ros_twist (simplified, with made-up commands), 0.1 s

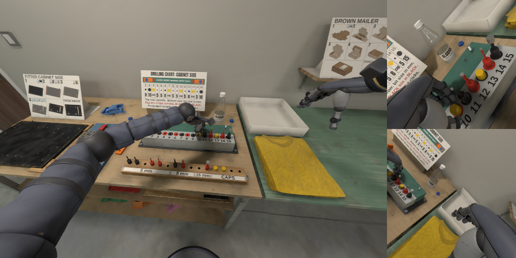R 480 -400 337, 0 0 -100, 98 17 0, 96, tips 15 -12 123, 21 106 124, 4 106 125, -13 107 122, -28 104 102. L 649 -36 96, 0 0 -100, -89 46 0, 28, tips 15 -25 124, 21 -68 126, 4 -68 125, -13 -68 122, -28 -71 109. Base. Camera 134 -1 580, 75 0 -66, -1 -100 0

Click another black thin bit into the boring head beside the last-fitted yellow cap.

right_twist: {linear: {x: 0.000, y: 0.000, z: 0.000}, angular: {x: 0.00, y: 0.00, z: 0.00}}
right_gripper: {position: 0.096}
right_thumb: {thumb_x: 0.000, thumb_y: 0.000, thumb_z: 0.000}
right_index: {index_x: 0.000, index_y: 0.000, index_z: 0.000}
right_middle: {middle_x: 0.000, middle_y: 0.000, middle_z: 0.000}
right_ring: {ring_x: 0.000, ring_y: 0.000, ring_z: 0.000}
right_little: {little_x: 0.000, little_y: 0.000, little_z: 0.000}
left_twist: {linear: {x: -0.057, y: 0.120, z: 0.071}, angular: {x: 0.00, y: 0.00, z: 0.00}}
left_gripper: {position: 0.029}
left_thumb: {thumb_x: 0.000, thumb_y: 0.000, thumb_z: 0.000}
left_index: {index_x: 0.000, index_y: 0.000, index_z: 0.000}
left_middle: {middle_x: 0.000, middle_y: 0.000, middle_z: 0.000}
left_ring: {ring_x: 0.000, ring_y: 0.000, ring_z: 0.000}
left_little: {little_x: 0.000, little_y: 0.000, little_z: 0.000}
cmd_vel: {linear: {x: 0.000, y: 0.000}, angular: {z: 0.00}}
